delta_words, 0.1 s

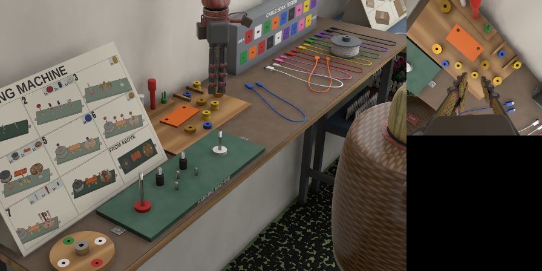R 30 673 1426, 0 100 -1, -18 1 98, 33. Base. Camera 761, 0 51 86, 100 0 0

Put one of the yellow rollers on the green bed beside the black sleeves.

R down 10 away 2 tipaway 0 B500500500
